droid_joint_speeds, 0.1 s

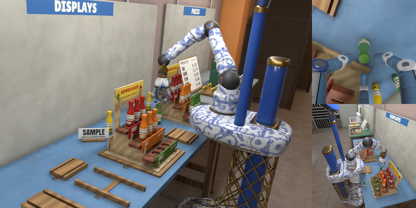R joints 45 40 51 115 -44 46 30, 473 -37 160, 0 0 -100, 100 1 0, 43, tips 0 -30 146, 25 15 146, -25 15 146. Torso joints 593. Base. Camera -299 1527 715, 43 -84 -32, -87 -48 9

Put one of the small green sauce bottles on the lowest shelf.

[-0.16, 0.14, -0.20, 0.02, -0.16, -0.17, 0.13, 0.69, 0.000, 0.000, 0.000, 0.000, 0.000, 0.000, 0.000, 0.000, 0.000, 0.000, 0.000, 0.000, 0.00]
